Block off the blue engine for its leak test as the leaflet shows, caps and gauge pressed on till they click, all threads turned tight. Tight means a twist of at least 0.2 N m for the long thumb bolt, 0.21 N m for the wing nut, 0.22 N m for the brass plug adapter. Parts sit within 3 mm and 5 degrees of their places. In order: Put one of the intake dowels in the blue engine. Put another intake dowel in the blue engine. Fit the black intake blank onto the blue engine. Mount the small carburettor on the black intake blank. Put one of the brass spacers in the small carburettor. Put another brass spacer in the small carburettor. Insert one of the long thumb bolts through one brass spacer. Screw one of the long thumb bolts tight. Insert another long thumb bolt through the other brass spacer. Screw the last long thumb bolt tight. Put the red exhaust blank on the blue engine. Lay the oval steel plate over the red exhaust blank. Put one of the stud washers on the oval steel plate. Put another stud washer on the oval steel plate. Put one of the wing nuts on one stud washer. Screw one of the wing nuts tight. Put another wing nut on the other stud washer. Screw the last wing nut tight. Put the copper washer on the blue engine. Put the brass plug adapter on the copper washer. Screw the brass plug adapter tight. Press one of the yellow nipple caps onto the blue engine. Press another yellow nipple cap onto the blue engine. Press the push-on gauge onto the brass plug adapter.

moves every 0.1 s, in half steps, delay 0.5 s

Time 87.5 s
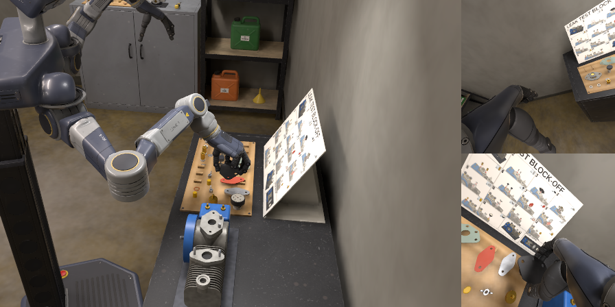C533 R506684513500600500600500493054t516511625i523580625m506580625r490542558l479541553e447643445 L434630647500600500405500467096t515512623i521394624m504394625r487393622l472396602e356626673

R480484396e418506473
R480490396e420510478
R480494396e423512484
R483500412
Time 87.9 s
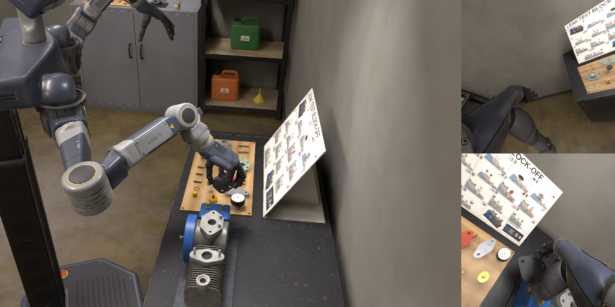C533 R501680490500600500600500493054t516511625i523580625m506580625r490542558l479541553e428643432 L434630647500600500405500467096t515512623i521394624m504394625r487393622l472396602e357626673

R488510443
R494512473
hold
hold
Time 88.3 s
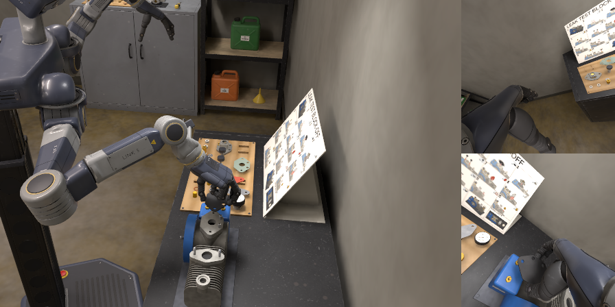C533 R497677467500600500600500493054t516511625i523580625m506580625r490542558l479541553e410645426 L434629647500600500405500467096t515512623i521394624m504394625r487393622l472396602e357626673

R496498501
hold
R496502501
R498508502500498498500
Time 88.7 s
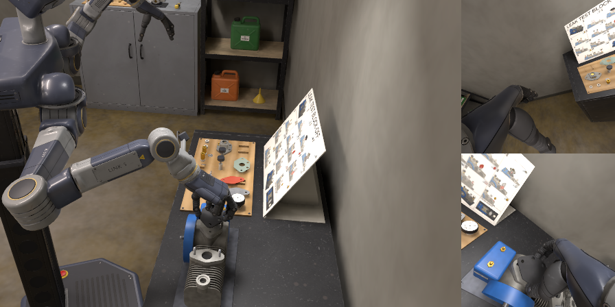C533 R495679457500600500600500493054t516511625i523580625m506580625r490542558l479541553e401648425 L434630647500600500405500467096t515512623i521394624m504394625r487393622l472396602e357626673

R498510502
R498508500502498498500
R498504500
hold
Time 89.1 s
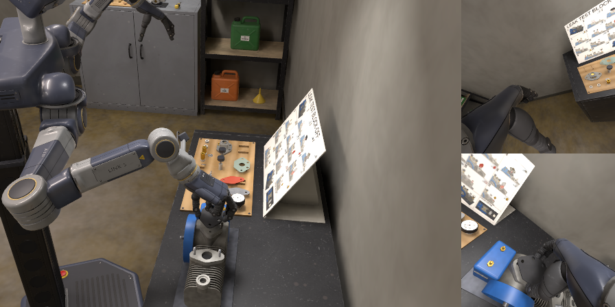C533 R495679457500600500600500493054t516511625i523580625m506580625r490542558l479541553e400648425 L434630647500600500405500467096t515512623i521394624m504394625r487393622l472396602e357626673

hold
hold
hold
Rt499507499i500497500
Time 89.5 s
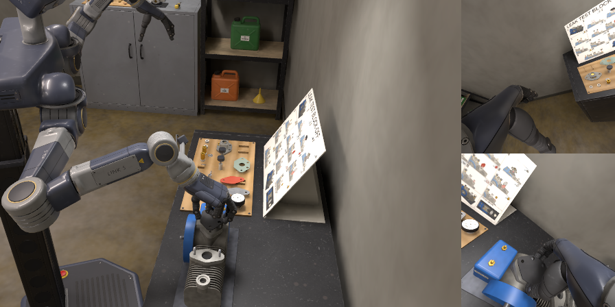C533 R495681457501600501600499494054t516511625i523580625m506580625r490542558l479541553e400650425 L434630647500600500405500467096t515512623i521394624m504394625r487393622l472396602e357626673

R496500501
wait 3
R500498500
hold
R500498498
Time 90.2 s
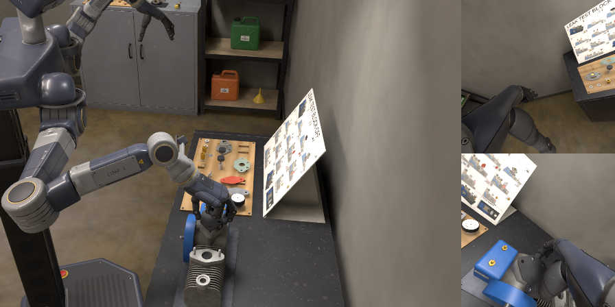C533 R495681457501600501600499495054t515512624i523580625m506580625r490542558l479541553e399650425 L434630647500600500405500467096t515512623i521394624m504394625r487393622l472396602e357626673

hold
R498498500
hold
hold
R498500500
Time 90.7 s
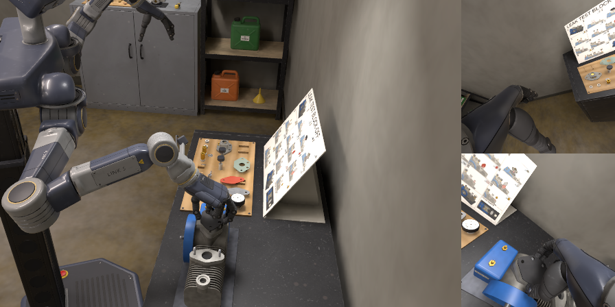C533 R496681457501600501600499495054t515511624i523580625m506580625r490542558l479541553e400650425 L434630647500600500405500467096t515512623i521394624m504394625r487393622l472396602e357626673

R498502500500498500500
R498504500
R496504499
R496504499
R498504500t501507500
R498504500
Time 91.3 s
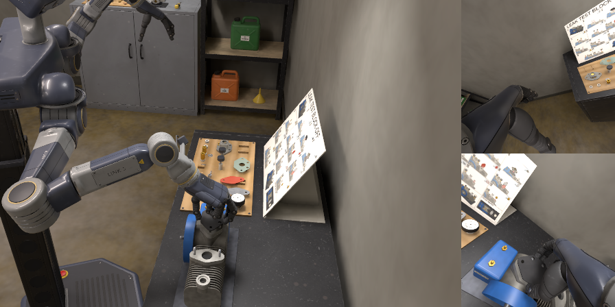C533 R496681457501600501600499495054t515511624i523580625m506580625r490542558l479541553e400650425 L434630647500600500405500467096t515512623i521394624m504394625r487393622l472396602e357626673

R498504500
R498504500
R498504500
R498504500
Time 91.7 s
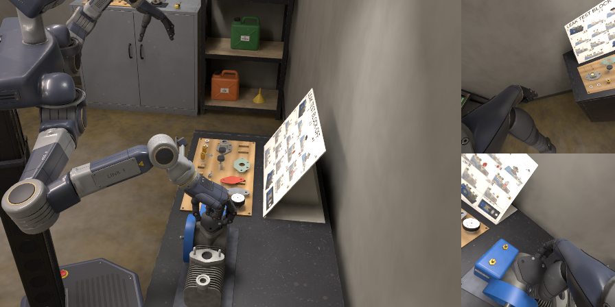C533 R495683457501600501600499495054t515511624i523580625m506580625r490542558l479541553e399651425 L434630647500600500405500467096t515512623i521394624m504394625r487393622l472396602e357626673

R498504500
R498504500
hold
hold
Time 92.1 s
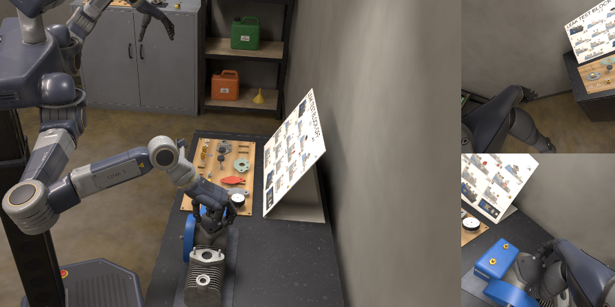C533 R496684457501600501600499495054t516511624i523580625m506580625r490542558l479541553e399652426 L434630647500600500405500467096t515512623i521394624m504394625r487393622l472396602e357626673

hold
hold
hold
hold
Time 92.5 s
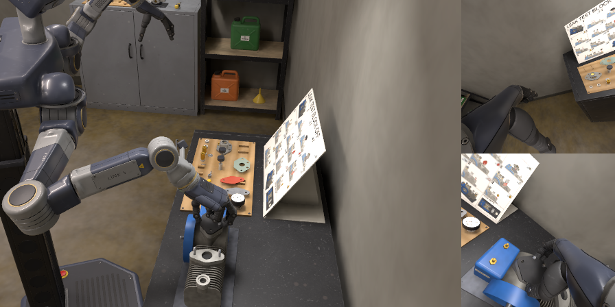C533 R496684457501600501600499495054t516511624i523580625m506580625r490542558l479541553e399652426 L434630647500600500405500467096t515512623i521394624m504394625r487393622l472396602e357626673

R498500500t500503500i500499500m500498500
Rt500501500i500499500m500499500
Rt500498500i500502500m500502500
Rt500497500i500503500m500503500
Rt500496500i500504500m500504500
Rt500495500i500504500m500503500
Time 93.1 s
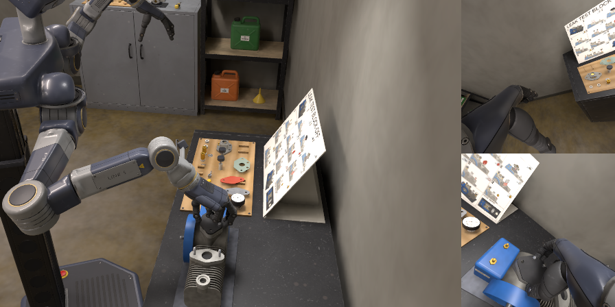C533 R496684457501600501600499495054t516511624i523580625m506580625r490542558l479541553e399652426 L434630647500600500405500467096t515512623i521394624m504394625r487393622l472396602e357626673

Rt500494500
Rt500493500i500501500m500501500
hold
Rt501492500
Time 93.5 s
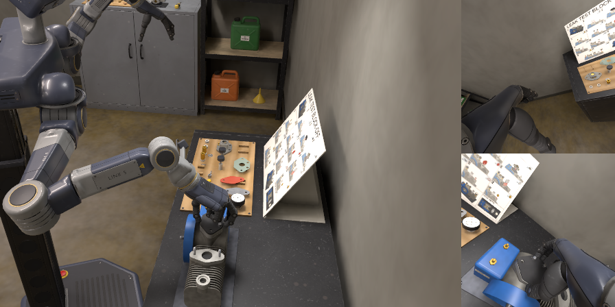C533 R496684457501600501600499495057t515511624i523583626m506582625r490542558l479541553e399652426 L434630647500600500405500467096t515512623i521394624m504394625r487393622l472396602e357626673

hold
R494500499t501491500
R494498499t501490499
hold
Rt500489499
R494498501t500489499
Rt500488499
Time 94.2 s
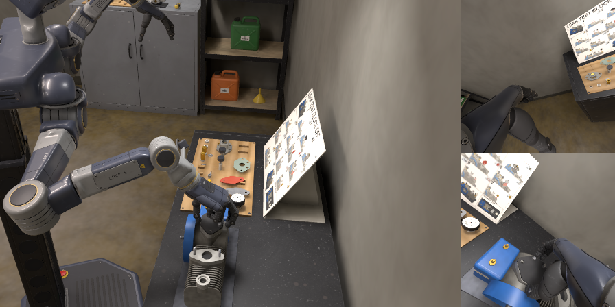C533 R496684457501600501600499495061t515509625i523586626m506585625r490542558l479541553e399652426 L434630647500600500405500467096t515512623i521394624m504394625r487393622l472396602e357626673

hold
Rt500488499
R494490499t499495500i500496500m500495500r500498508l500498507
R494476499t499497500
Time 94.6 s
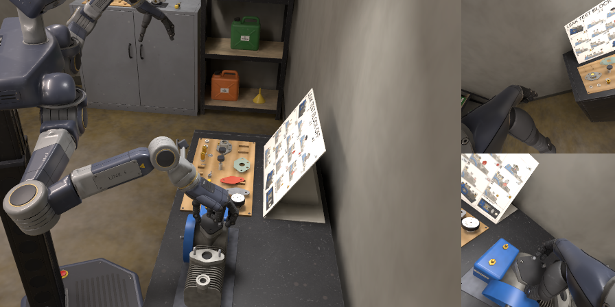C533 R496684457501600501600499495062t516509625i523586626m506585625r490542558l479541553e399652426 L434630647500600500405500467096t515512623i521394624m504394625r487393622l472396602e357626673

R495470503i500496500m500495500
R498474509i500495500m500495500
R500482531i500495500
R501486563t500502500i500499500m500499500e537480502
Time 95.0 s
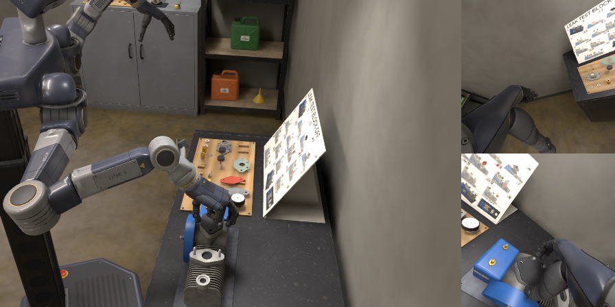C533 R496684457502600501600499495063t516508624i523585626m506585625r490542558l479541553e399652426 L434630647500600500405500467096t515512623i521394624m504394625r487393622l472396602e357626673

R503492589t500508500i500498499m500498499r500501498l501500498e552480505
R502500604498502500500i500498500m500499500r500501500l501500500e570482511
R501504608t500501500i500499500r500500501e580486518
R503508608t500504500i500497500m500498500r501500500l500500499e585488525
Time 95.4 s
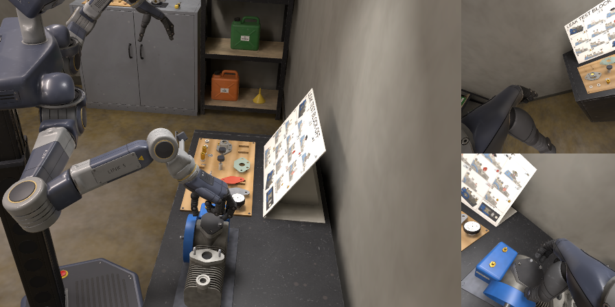C533 R495679458501600501600499495059t515505624i523579626m506578625r490540566l478539560e400649425 L433630647500600500405500467096t515512623i521394624m504394625r487393622l472396602e357626673

R503510608i501500500m500501500r500500501l500500501e589488534
R503512608t500506500m500501500l500500501e591492542
R502514606t500502500i501500500m500501500l500500501e591494550
R500518606t500506500i499497500m500497500r500500498l500500498e591496562
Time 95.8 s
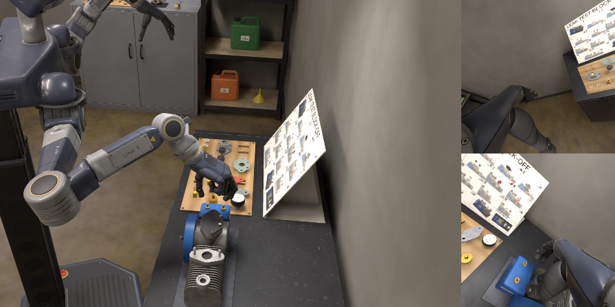C533 R497678478501600500600499495050t515511624i523577625m506576625r490540565l479539559e411646426 L434630647500600500405500467096t515512623i521394624m504394625r487393622l472396602e357626673

R502516606500502500500t500502500i499500500m500501500r500500499l500500499e589500569
R502516606m500501500e585500582
R502518606i500502500r500500501e575504584
R502520606e569504592
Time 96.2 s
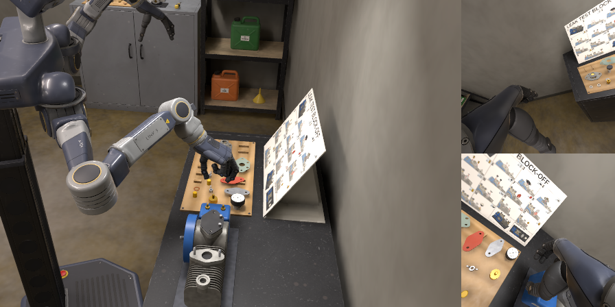C533 R498680502501600500600499495046t515515624i524576625m506576625r490540566l479539560e430643433 L434630647500600500405500467096t515512623i521394624m504394625r487393622l472396602e357626673

R502522606e559506596
R500520606e551508602
R502520604e542504599
R502524604e533510603
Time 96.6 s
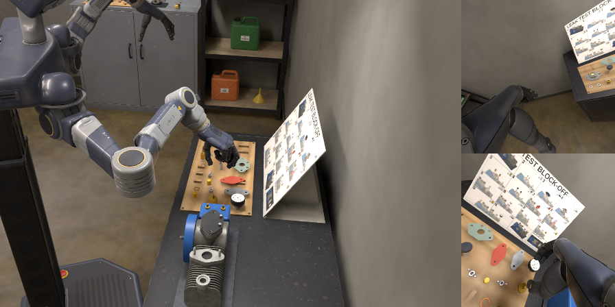C533 R499684525501600500600499494043t515518625i523576625m506576625r490540565l478539559e450643449 L434630647500600500405500467096t515512623i521394624m504394625r487393622l472396602e357626673

R502524604e524510603
R502526602e516506601
R502528602500502500500e507510601
R503528602e500510602
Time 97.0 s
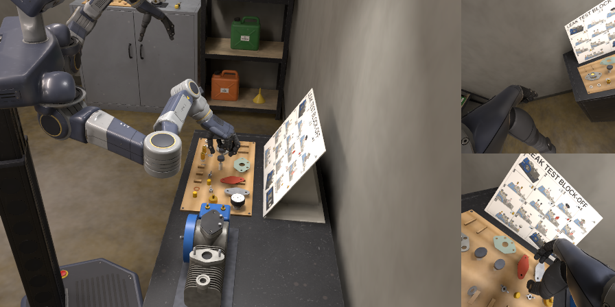C533 R500689549501600500600499494044t515518625i523576625m506576625r490540566l478539559e463644469 L434630647500600500406500467096t515512623i521394624m504394625r487393622l472396602e356625673

R503534600502500500500e491514602
R503538598502500500500e483516600
R501538580
R500532547
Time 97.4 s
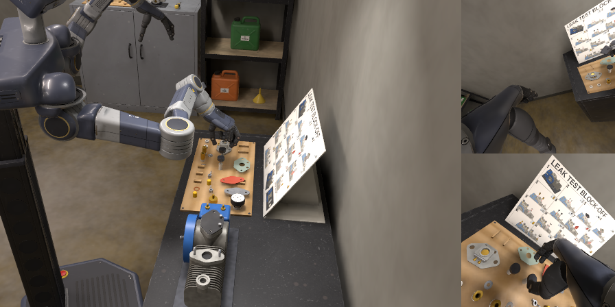C533 R501695572500600499600500493044t515518625i523576625m506576625r490540566l478539559e469645492 L434630647500600500405500467096t515512623i521394624m504394625r487393622l472396602e356626673

R500520518
R500508502
hold
hold
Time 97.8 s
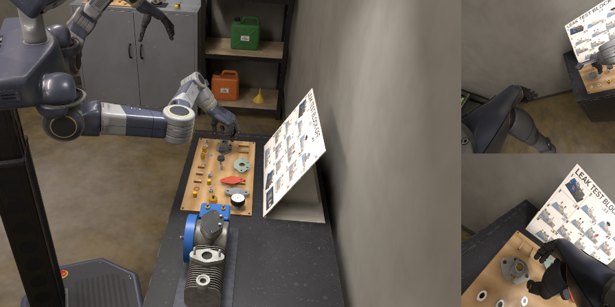C533 R501703594500600499600500493044t515518625i523576625m506576625r490540566l478539559e467648515 L434630648500600500405500467096t515512623i521394624m504394625r487393622l472396602e356626673

hold
hold
hold
R499498496
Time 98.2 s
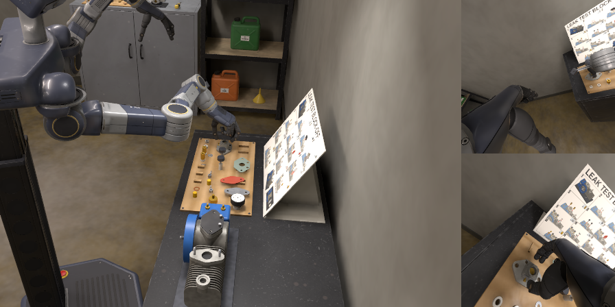C533 R502707598500600500600500493044t515518625i523576625m506576625r490540566l478539559e465650522 L434630647500600500405500467096t515512623i521394624m504394625r487393622l472396602e357626673

hold
hold
hold
R499512496
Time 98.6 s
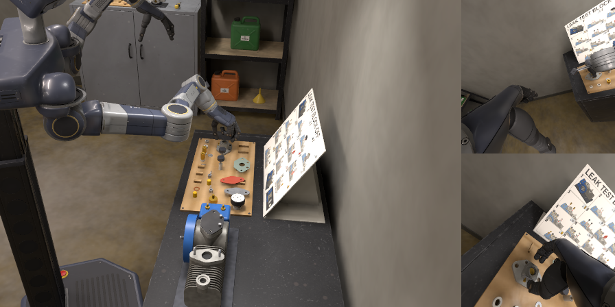C533 R502707598500600500600500493044t515518625i523576625m506576625r490540566l478539559e465650522 L434630647500600500405500467096t515512623i521394624m504394625r487393622l472396602e356626673

R501526496
R501524496
R499514496
hold
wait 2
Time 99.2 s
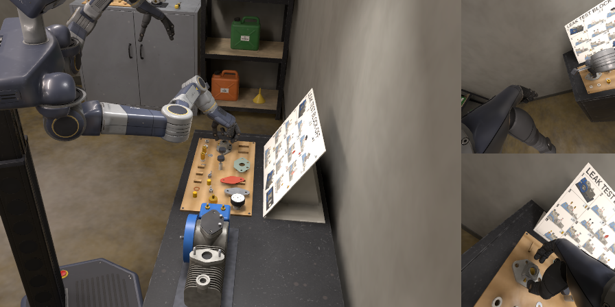C533 R502709598500600500600500493044t515518625i523576625m506576625r490540566l478539559e465651522 L433630647500600500405500467096t515512623i521394624m504394625r487393622l472396602e356626673

hold
hold
hold
Ri500495500m500495500
hold
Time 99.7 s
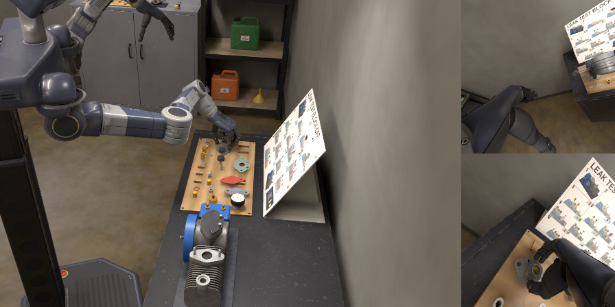C533 R502712598500600500600500493044t515518624i523576625m506576625r490540566l478539559e464653522 L433630647500600500405500467096t515512623i521394624m504394625r487393622l472396602e356626673

Ri500495500m500495500
Ri500495500m500495500
Ri500495500m500495500
Ri500495500m500495500
Ri500495500m500495500
Ri500495500m500495500
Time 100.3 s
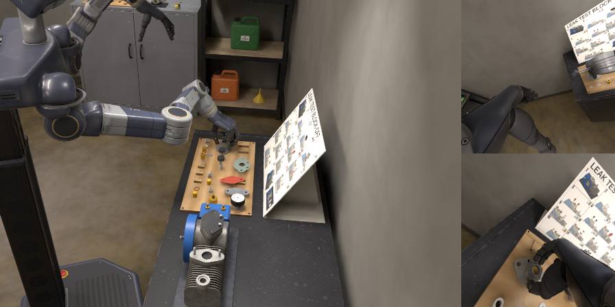C533 R502712598500600500600500493040t515517624i523572625m506572625r490540566l478539559e464653522 L434630647500600500405500467096t515512623i521394624m504394625r487393622l472396602e356626673

Rt500502500i500499500m500499500
Rt500509499i500498499m500498499r500500499
Rt501516497i499495498m500495497r500500497l501500497
Rt501519496i499493498m500493497
